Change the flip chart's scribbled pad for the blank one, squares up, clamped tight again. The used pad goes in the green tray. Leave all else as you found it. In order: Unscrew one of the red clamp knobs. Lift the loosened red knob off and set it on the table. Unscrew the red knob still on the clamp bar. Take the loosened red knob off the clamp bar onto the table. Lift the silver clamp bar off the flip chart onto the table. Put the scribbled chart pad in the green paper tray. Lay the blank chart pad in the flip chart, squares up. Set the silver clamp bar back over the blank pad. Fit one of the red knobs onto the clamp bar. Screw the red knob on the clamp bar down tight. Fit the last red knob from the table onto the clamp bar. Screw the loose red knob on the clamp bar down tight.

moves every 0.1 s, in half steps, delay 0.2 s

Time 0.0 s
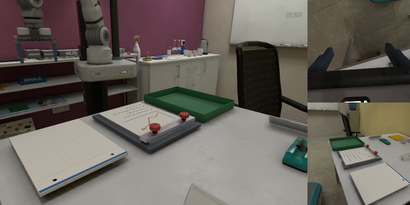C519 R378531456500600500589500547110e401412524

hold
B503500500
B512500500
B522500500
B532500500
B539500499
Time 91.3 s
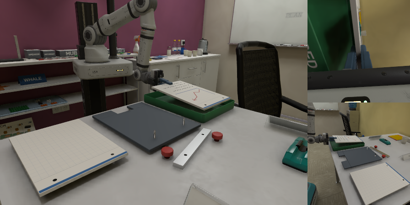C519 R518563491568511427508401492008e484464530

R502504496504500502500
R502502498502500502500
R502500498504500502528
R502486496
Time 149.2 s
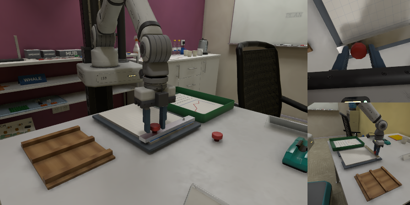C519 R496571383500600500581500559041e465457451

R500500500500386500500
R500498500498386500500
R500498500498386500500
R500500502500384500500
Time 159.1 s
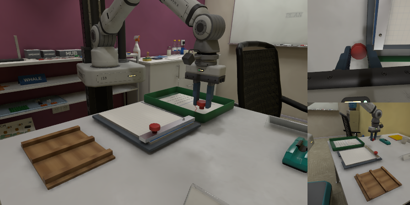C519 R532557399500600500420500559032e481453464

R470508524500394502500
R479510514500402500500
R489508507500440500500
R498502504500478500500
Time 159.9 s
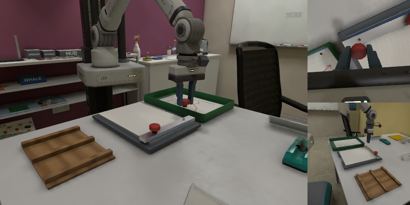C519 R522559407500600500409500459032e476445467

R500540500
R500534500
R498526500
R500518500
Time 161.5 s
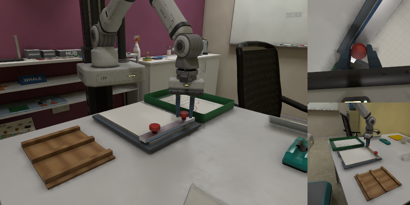C519 R521570407500600500404500526032e479451464

R498504500500622500500
R498504500500622500500
R498504502500622500500
R498504502500622500500
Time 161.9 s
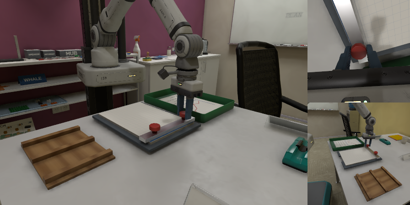C519 R521570407500600500461500592032e479451464

R498504502500622500500
R498504502500622500500
R498504502500622498500
R500504502500622498500
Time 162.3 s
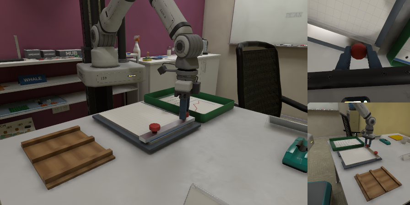C519 R521570407500600500547500588032e479451464

R500504502502622500500
R500504502502622500500
R500504502502622498500
R500504502502622498500
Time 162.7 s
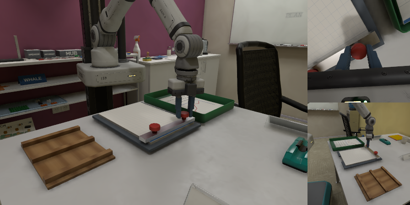C519 R521570407500600500598500518032e479451464

R500504502500622498500
R500504502500622498500
R500504502500622498500
R500504502500622498500
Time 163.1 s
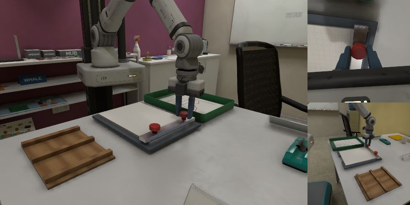C519 R521570407500600500575500434032e479451464

R500504500500622498500
R500504500500622500500
R500504500500622500500
R500504500500614500500
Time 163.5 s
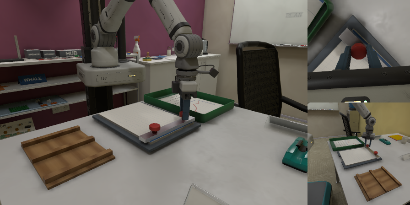C519 R521570407500600500495500400032e479451464

R500502500500572500500
hold
R500502500500506500500
hold
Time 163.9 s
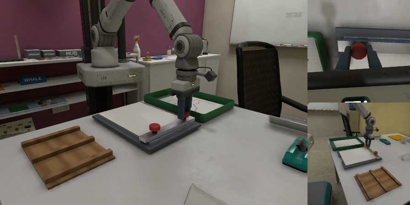C519 R521570407500600500436500423032e479451464

hold
R500502500500500500510
R500502500500500500509
hold
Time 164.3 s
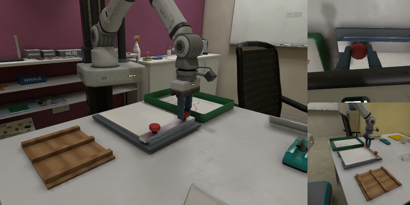C519 R521570407500600500435500424032e479451464

R500500500
R500500502500492500500
R500500500500450500500
R500498500500406500500
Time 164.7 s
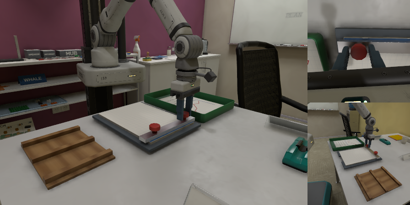C519 R521571407500600500435500424041e479451464

R500498500500384500500
R500498500500380500500
R500498500500380500500
R500498500500380500500
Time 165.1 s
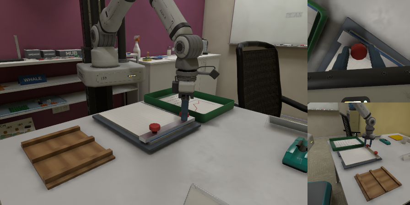C519 R522571407500600500499500400041e479451464

R500498502500380500500
R500498502500380500500
R500500500500380500500
R498500500500380500500
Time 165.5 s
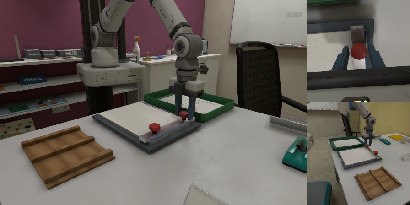C519 R522570408500600500577500437041e479451464

R498500500500380500500
R500498500500380500500
R500498500500380500500
R500500500500378500500
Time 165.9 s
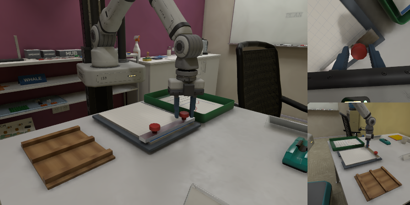C519 R521570407500600500598500521041e479451464

R500500500498380500500
R500500502498380500500
R500498502500380500500
R500500500500380500500
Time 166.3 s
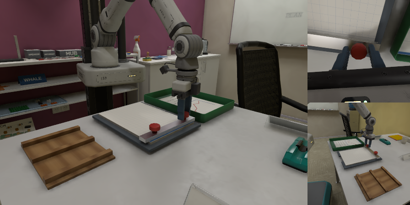C519 R521570407500600500545500590041e479451464

R500500500500380500500
R500500500498380500500
R500498500498380500500
R500500500500388500481
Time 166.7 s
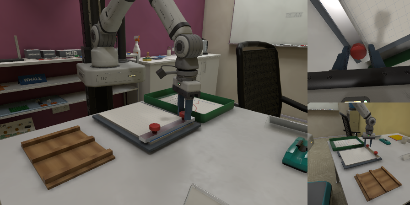C519 R521570408500600500458500591041e479451464

R500500500500430500500
R498500500500474500500
hold
hold
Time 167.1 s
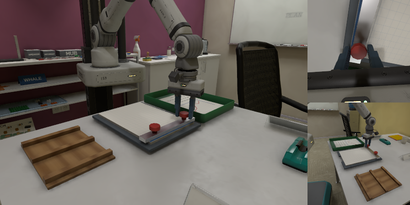C519 R521570407500600500412500547033e479451464

hold
R500498500500508500500
R500498500500550500500
R500498500500596500500
R500498500500616500500
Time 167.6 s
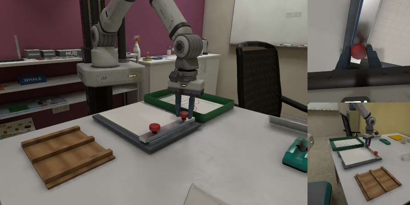C519 R521570407500600500412500548032e479451464

R498498500500620500500
R498498500500620500500
R498498502502620500500
R498498502502620500500
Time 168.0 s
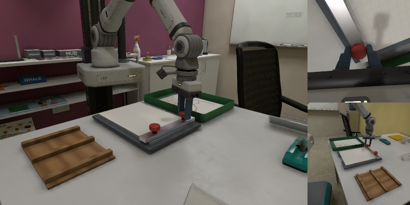C519 R522570407500600500472500596032e479451464

R498498502500620500500
R498498502502622500500
R500498502502622500500
R500498502502620500500
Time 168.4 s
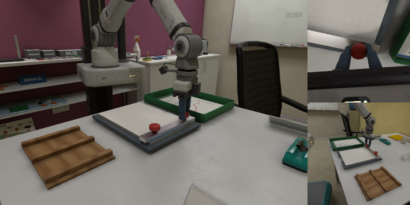C519 R522570407500600499557501582032e479451464

R500498502500620498500
R500498502500620498500
R500498502500620498500
R500498502500620498500
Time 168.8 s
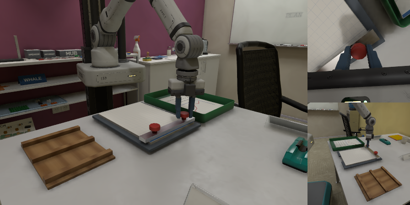C519 R521570407499600500600501505032e479451464

R500498502500620498500
R500498502500620498500
R500498502500622498500
R500498502500622498500
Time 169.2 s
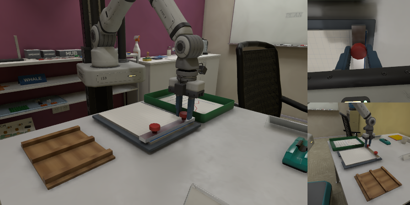C519 R521571407499600500567501425032e479451464

R500498502500620498500
R500498500500620500500
R500498500500612500500
R500498500500570500500
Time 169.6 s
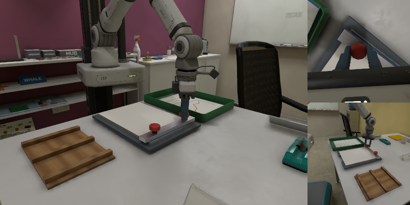C519 R521571407500600500483500401032e479451464

R500498500500526500500
hold
hold
hold
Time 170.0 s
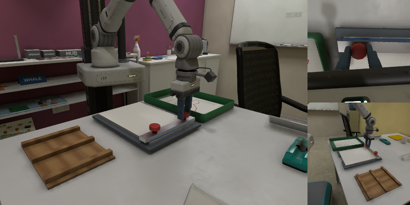C519 R521571407500600500435500424032e479451464

hold
hold
R500496500
hold
hold
R500496500500500500510
R500496500500500500509
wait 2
R500500502
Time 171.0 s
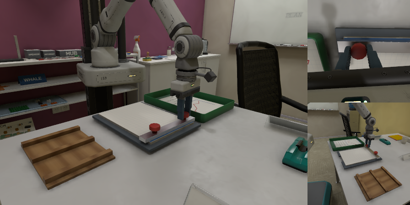C519 R521570407500600500435500424037e479451464

hold
R500500502500474500500
R500500502500426500500
R500500500500392500500
R498500500500380500500
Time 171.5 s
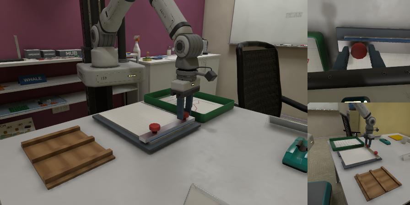C519 R522570408500600500440500420041e479451464

R498500500500380500500
R500500500500380500500
R500500500500380500500
R500498500500380500500
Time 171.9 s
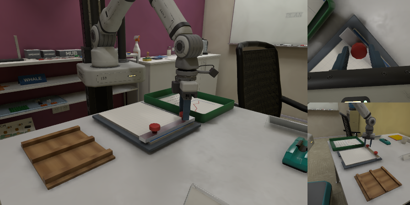C519 R521570407500600500521500402041e479451464

R500498500500380500500
R500500500500380500500
R500500502500380500500
R500500502500380500500
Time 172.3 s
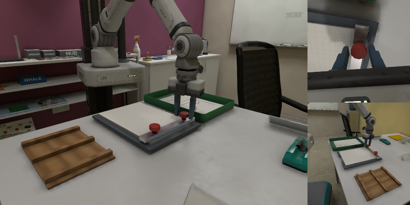C519 R521570407500600500589500455041e479451464

R500498500500378500500
R500500500500378500500
R500500500500380500500
R500500500500380500500
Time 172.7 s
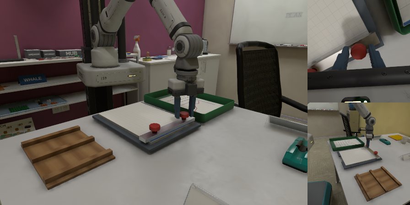C519 R521570408500600500591500542041e479451464

R500498500500380500500
R498498500500380500500
R500498500498380500500
R500500500498380500500
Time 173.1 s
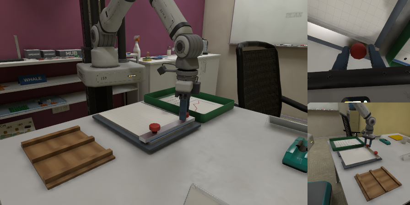C519 R522570408500600500523500597041e479451464

R500500500500380500500
R500500500500380500500
R500500500500406500481
R500500502500454500500
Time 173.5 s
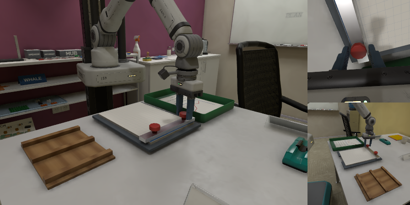C519 R521570407500600500438500579041e479451464

hold
hold
hold
hold
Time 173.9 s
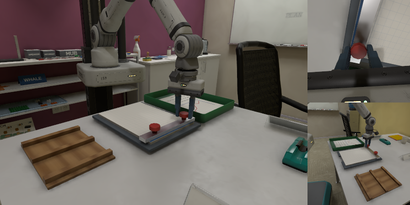C519 R522570408500600500411500546033e479451464

R498498500500528500500
R498498500500574500500
R498498500500608500500
R498498500500620500500
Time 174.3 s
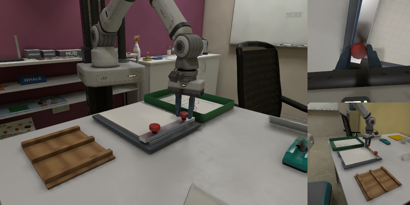C519 R522570408500600500415500553032e479451464

R498498500500622500500
R498498502500622500500
R498498502500620500500
R498498502500620500500
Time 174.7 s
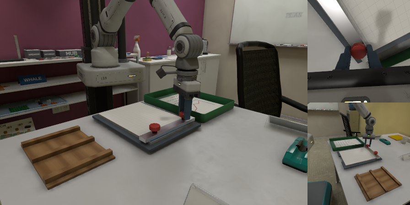C519 R522570407500600500483500599032e479451464

R498498502502622500500
R498498502502622500500
R498498502500622498500
R500498502500622498500
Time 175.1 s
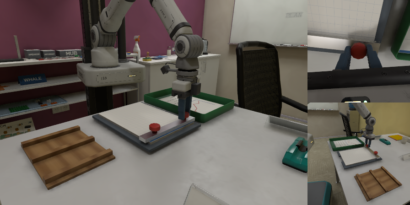C519 R522570407500600500566500575032e479451464

R500498502502622498500
R500498504502622498500
R500498502502620498500
R500498502500620498500
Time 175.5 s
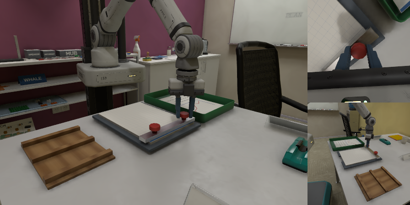C519 R521570407499600500600501494032e479451464

R500498502500622498500
R500498502500620498500
R502498502500620498500
R502498502500620498500
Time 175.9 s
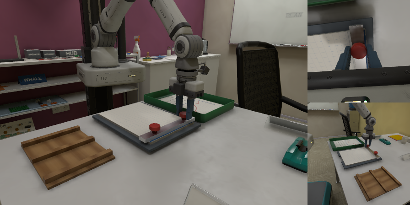C519 R521570407500600500557500418032e479451464

R502498502500620500500
R502498502500620500500
R502498500500594500500
R500498500500546500500
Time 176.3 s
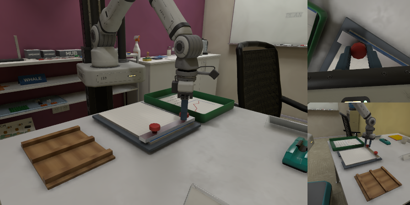C519 R521571407500600500472500404032e479451464

hold
R500498500500502500500
hold
hold
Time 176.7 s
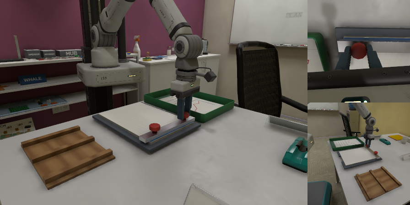C519 R521571407500600500435500424032e479451464

R500498500500500500510
R500498500500500500509
hold
hold
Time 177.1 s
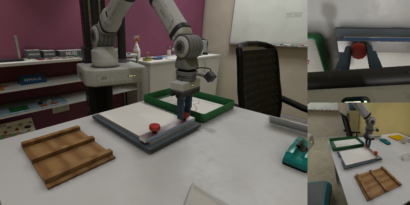C519 R521570407500600500434500425035e479451464

R500500500500472500500
R500500500500424500500
R500500502500392500500
R500500502500382500500
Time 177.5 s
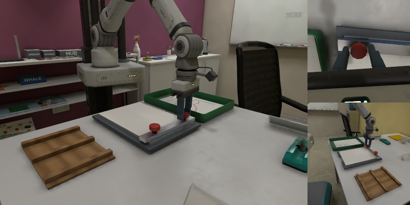C519 R521570407500600500447500415041e479451464

R500500500500380500500
R500500500500380500500
R500498500500380500500
R500498500500380500500
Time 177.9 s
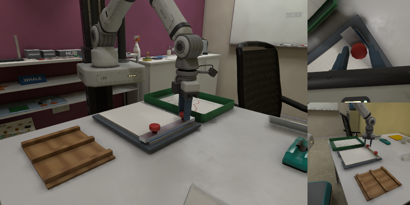C519 R521570407500600500532500405041e479451464

R500500500500380500500
R500500500500380500500
R500500500500380500500
R500498500500380500500
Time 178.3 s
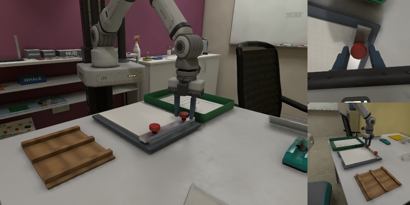C519 R521570407500600500594500465041e479451464

R500500500500380500500
R500500500500380500500
R498500502500380500500
R498498502500378500500
